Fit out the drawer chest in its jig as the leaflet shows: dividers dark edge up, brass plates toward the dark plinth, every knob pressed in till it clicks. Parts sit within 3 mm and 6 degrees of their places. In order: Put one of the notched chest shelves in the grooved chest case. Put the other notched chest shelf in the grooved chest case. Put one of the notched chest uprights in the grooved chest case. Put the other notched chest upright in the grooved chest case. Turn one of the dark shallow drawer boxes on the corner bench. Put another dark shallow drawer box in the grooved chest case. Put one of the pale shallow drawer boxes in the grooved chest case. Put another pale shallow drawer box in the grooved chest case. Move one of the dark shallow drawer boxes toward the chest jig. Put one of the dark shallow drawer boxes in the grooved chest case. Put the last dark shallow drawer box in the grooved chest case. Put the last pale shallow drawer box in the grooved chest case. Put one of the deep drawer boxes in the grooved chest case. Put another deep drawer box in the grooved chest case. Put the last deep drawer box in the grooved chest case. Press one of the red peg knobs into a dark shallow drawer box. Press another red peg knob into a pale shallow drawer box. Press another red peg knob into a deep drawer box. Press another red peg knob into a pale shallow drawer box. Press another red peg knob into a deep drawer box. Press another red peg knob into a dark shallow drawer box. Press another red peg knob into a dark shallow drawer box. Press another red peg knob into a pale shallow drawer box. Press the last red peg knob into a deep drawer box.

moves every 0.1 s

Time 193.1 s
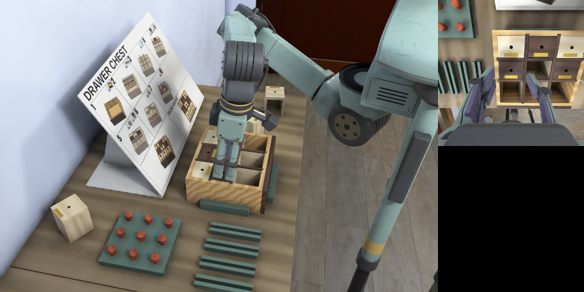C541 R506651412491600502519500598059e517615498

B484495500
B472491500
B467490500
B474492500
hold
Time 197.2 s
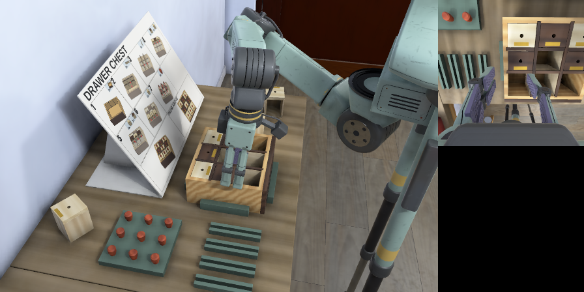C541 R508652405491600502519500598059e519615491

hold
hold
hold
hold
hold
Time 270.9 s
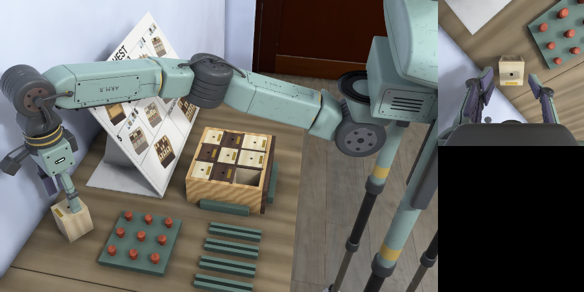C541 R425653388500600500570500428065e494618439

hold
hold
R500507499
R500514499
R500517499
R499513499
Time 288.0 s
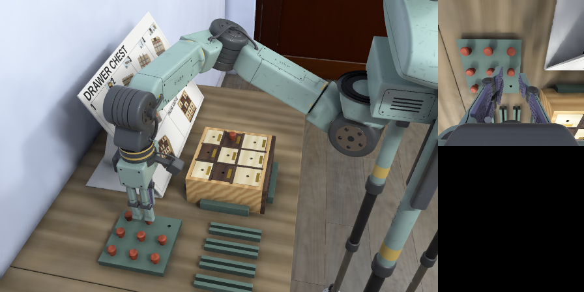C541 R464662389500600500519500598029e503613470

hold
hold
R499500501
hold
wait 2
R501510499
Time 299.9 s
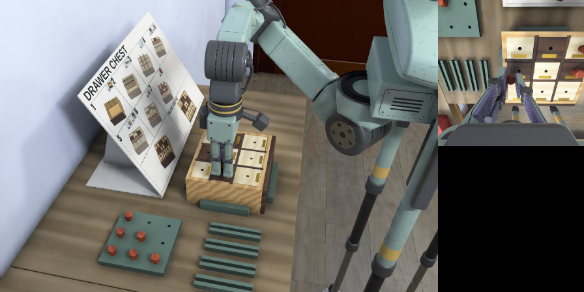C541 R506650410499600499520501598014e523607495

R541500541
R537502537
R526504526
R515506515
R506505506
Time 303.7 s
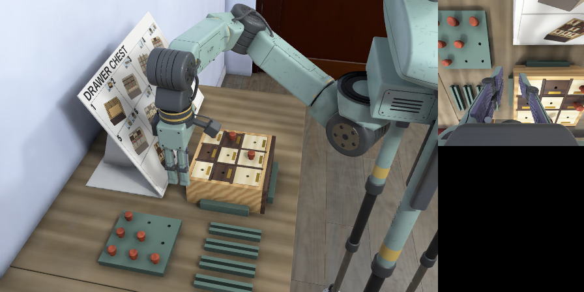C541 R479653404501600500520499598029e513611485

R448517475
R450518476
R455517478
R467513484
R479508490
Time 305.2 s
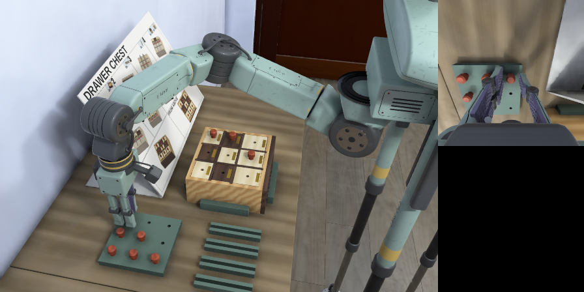C541 R453670391500600500520500598029e500620468

hold
R500500500500500500478
hold
hold
hold
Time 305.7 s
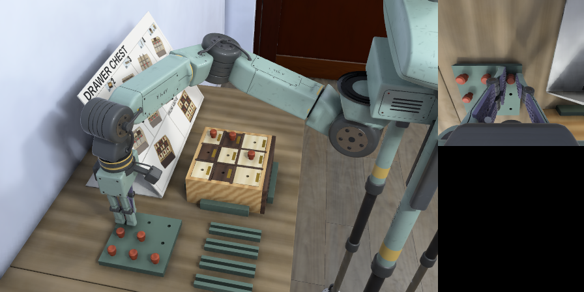C541 R453670391500600500520500598015e500621468

hold
hold
hold
hold
R500498500
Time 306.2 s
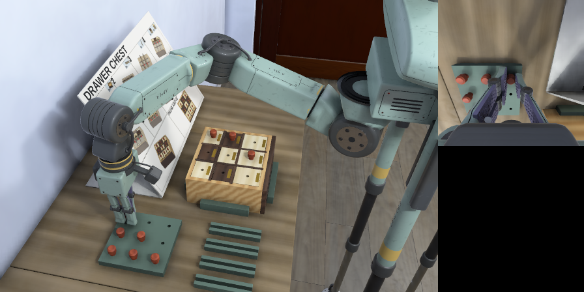C541 R453670391500600500520500598014e500621468

R500488500
R500478500
R500476500
R500480500
R500489500
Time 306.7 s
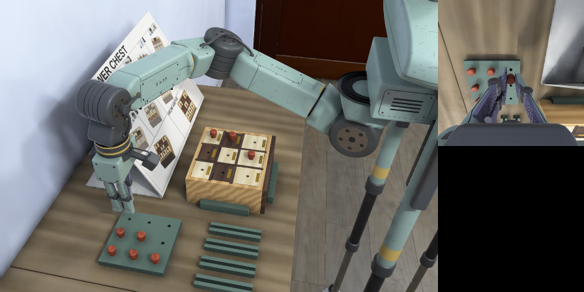C541 R453661391500600500520500598014e501616467

hold
R500500500
R500500500
R502499501
R508497505
R517493511
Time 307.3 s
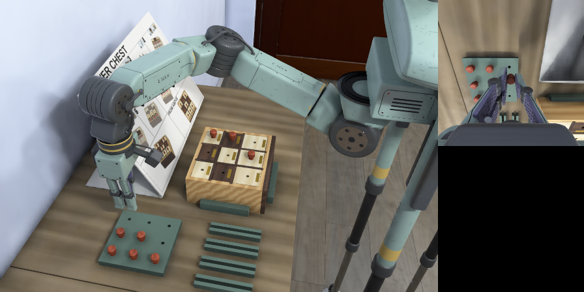C541 R455659393500600500520500598014e501616467

R528488519
R538484525
R544483529
R547483531
R548487532500500499500
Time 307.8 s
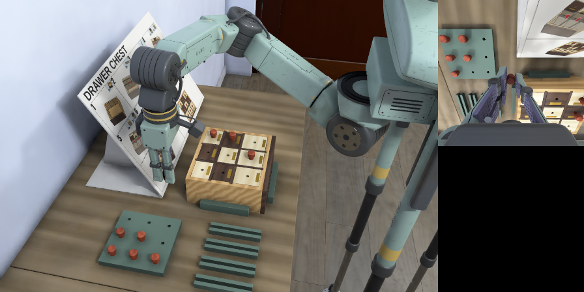C541 R476652406499600500520501598014e512611484

R549491532
R550496532e535499537
R548498531
R545500530
R540502527
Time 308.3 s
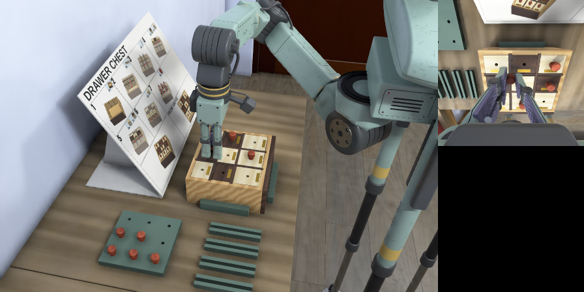C541 R500650423499600500520501598014e530612503

R529505519
R517506511
R507505504
hold
hold
hold
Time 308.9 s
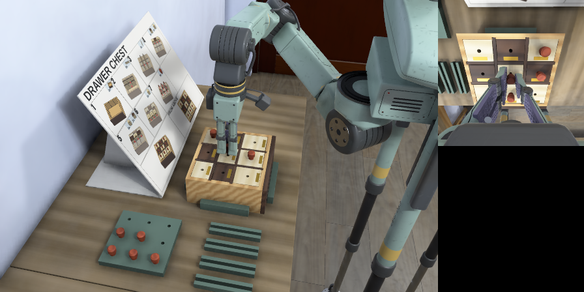C541 R507652427500600500520500598014e537615509

R500503500
R500507500
R500509500
R500508500
R500505500
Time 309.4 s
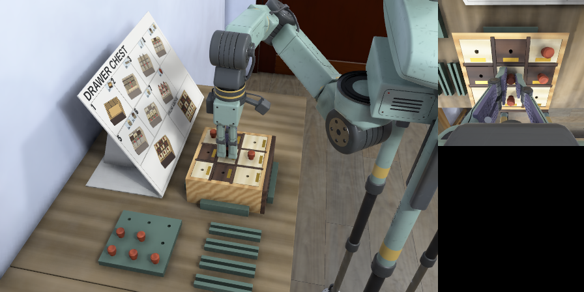C541 R507655427500600500520500598014e536616509

hold
R500499500500499500500
R500496500
R500495500
hold
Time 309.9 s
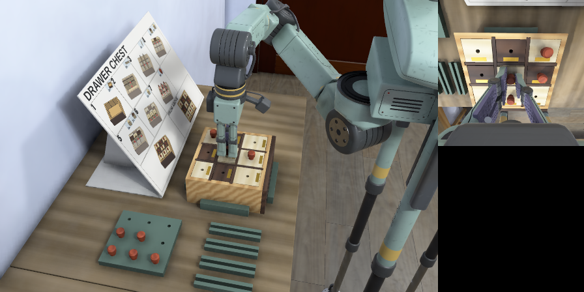C541 R507654427500600500519500598014e536616509

hold
hold
R500502500
R500505500500500500514
R500504500500500500512
hold
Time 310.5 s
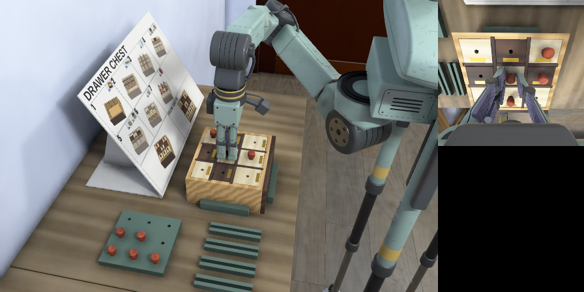C541 R507655427500600500519500598025e536617509

hold
R500498500
R499489499
R496480496
R483483481e484482482
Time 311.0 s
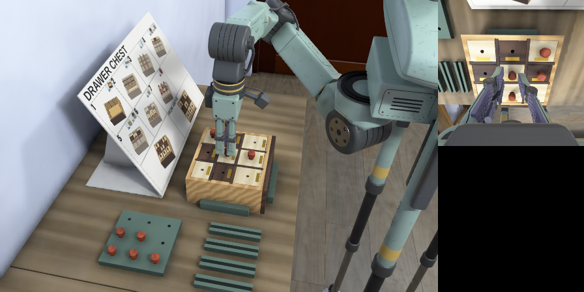C541 R505649426500600500519500598026e536614508

R469493466500500500506
R460502457
R457508454
R457511455
R458513455499500501497
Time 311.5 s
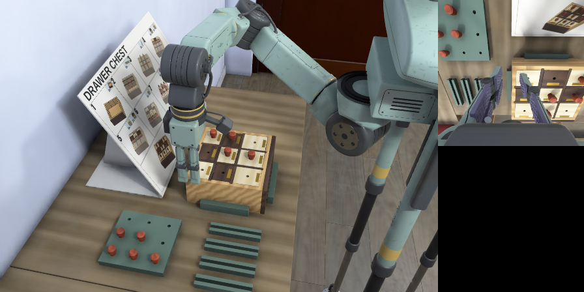C541 R485652403500600500519500598032e517608489

R457516454
R458519455500500501500
R460519458
R464518461
R473514471
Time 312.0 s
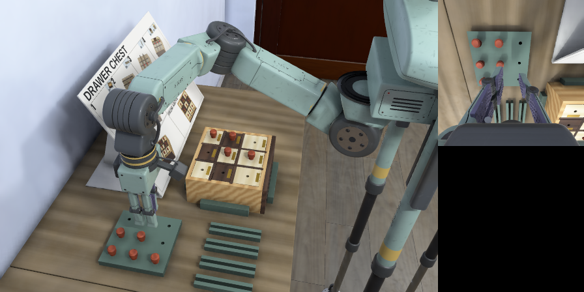C541 R465660382501600500519499598029e502612465

R482509481
R492504492
R497502498
hold
hold
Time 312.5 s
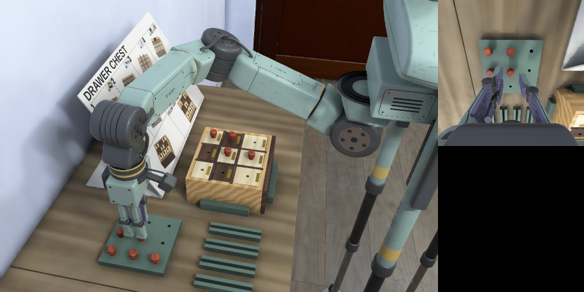C541 R462662378500600500519500598029e499614460

R501509500
R501518500
R500521500
R499517500
R500509499
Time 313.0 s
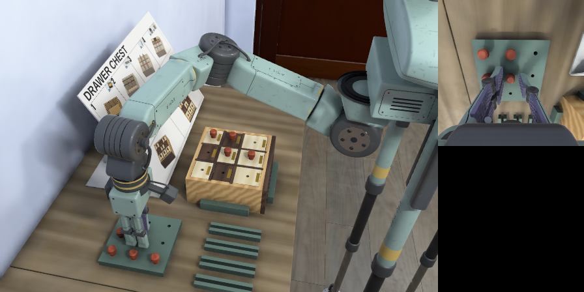C541 R462670378500600500519500598029e498617461

hold
R500500500
R500500500500500500478
hold
R500500500
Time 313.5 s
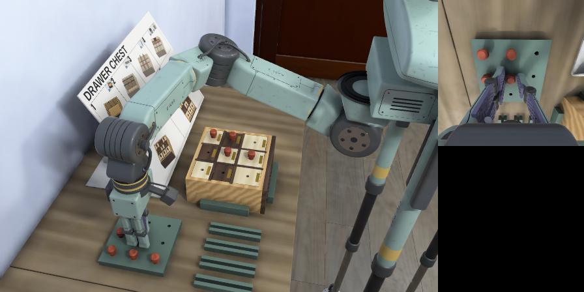C541 R462670378500600500519500598019e498617461

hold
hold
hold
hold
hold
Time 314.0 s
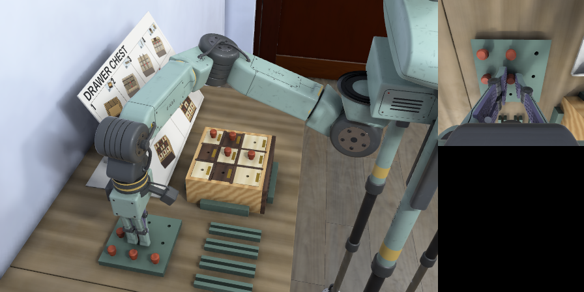C541 R462670378500600500519500598014e498617461

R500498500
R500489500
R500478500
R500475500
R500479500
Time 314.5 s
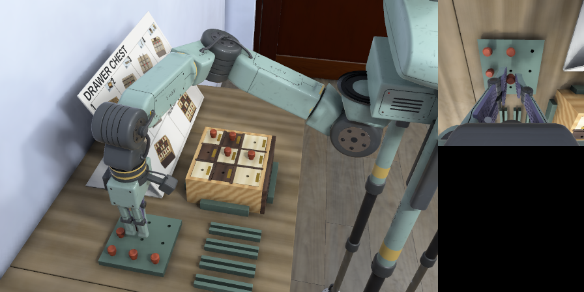C541 R462662378500600500519500598015e499614460

R500488500
hold
hold
hold
R508498505
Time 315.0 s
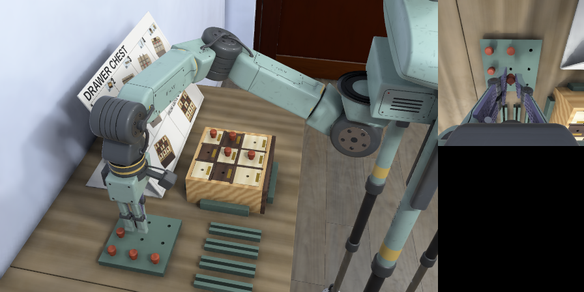C541 R462660378500600500519500598015e500613459

R518495510
R531491517
R540489523e518488531
R546488526e522487534
R549487527
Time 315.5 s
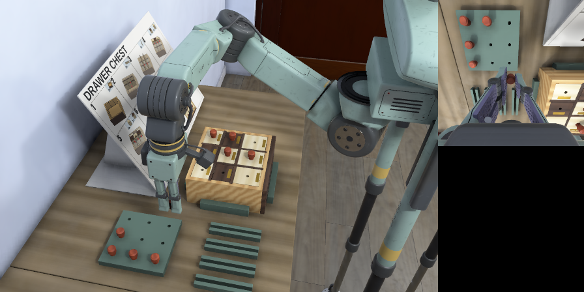C541 R481655389499600500519501598014e507608473

R550486527
R550487527
R550491528
R551494529
R548497527
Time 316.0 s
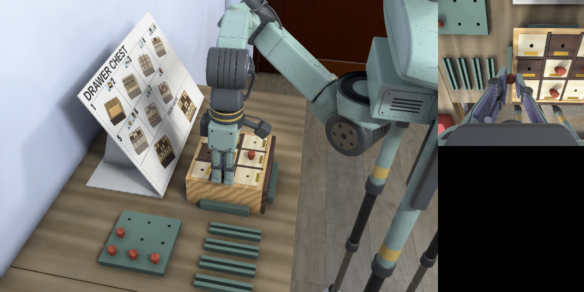C541 R506650403498600500519501598014e520606490

R541500523
R530504516
R517506509
R507505503
hold
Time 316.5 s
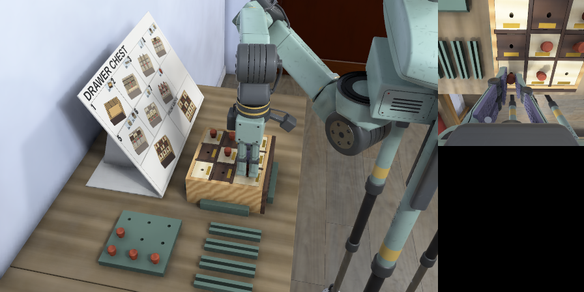C541 R517652409500600500519500598014e526608498

hold
hold
R500504501
R500507501
R500509501
R500508500
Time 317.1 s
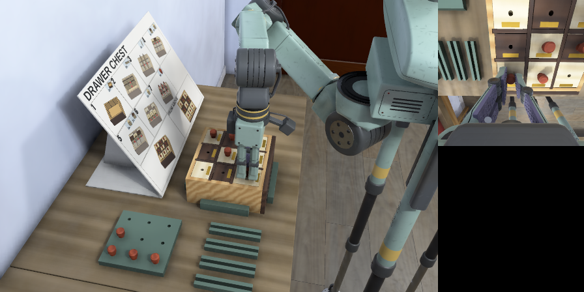C541 R517655410500600500519500598014e526609498

R500505500
hold
R500500500e503496501
R500496500e503496501
hold
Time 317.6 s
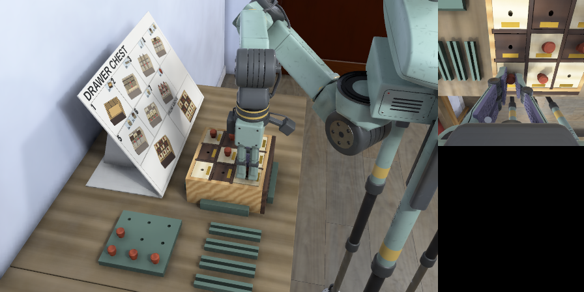C541 R517654410500600500519500598014e527608498

R500497500
hold
hold
R500502500
R500504500500501500514
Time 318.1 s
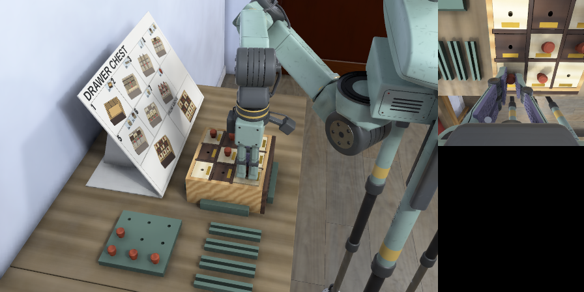C541 R517654410500600500519500598014e527608498

R500504500499501500512
hold
hold
hold
hold
R500498500
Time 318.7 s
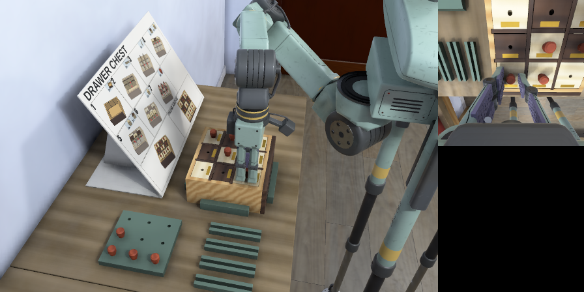C541 R517655410500600499520501598026e527609499

R500489499
R496480496
R482483483501499500506
R467493470
R459504461500500500500e461505461
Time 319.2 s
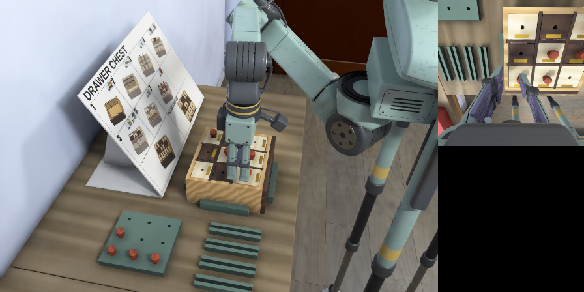C541 R510649403500600500519500598032e522605491

R457511459499501500496e459513459
R456516457
R456517458500500501500
R456517458
R456516459
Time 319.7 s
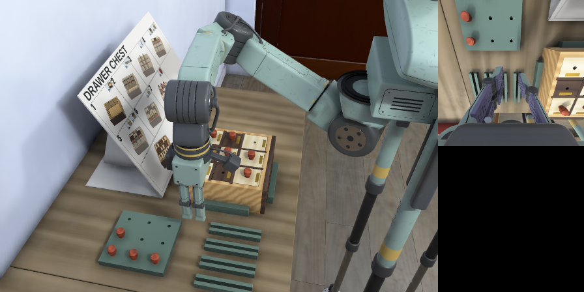C541 R488656382501600500520500598028e505609469

R457516460
R463515465
R472511474
R481507483
R491504493
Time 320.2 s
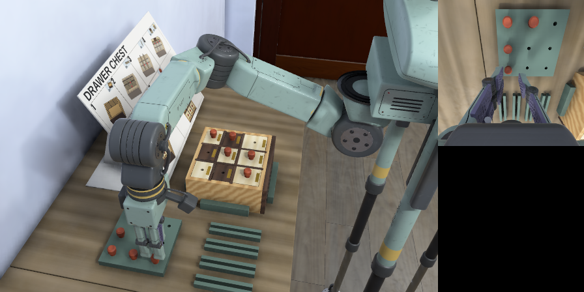C541 R471662366501600500520500598028e497614451

hold
hold
R500500500
R500501499
R500509499
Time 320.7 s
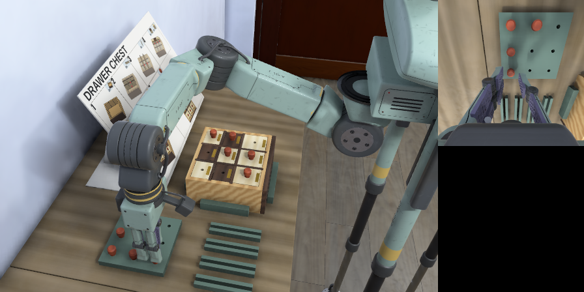C541 R471663365500600499520501598028e497614451

R500517500
R500520500
R500517500
R501510500
R501503500
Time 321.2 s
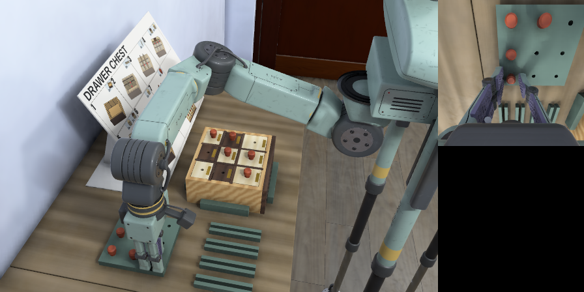C541 R471670365500600500520500598028e496618452

R500500500
R500500500500500500479
R500500500
hold
hold
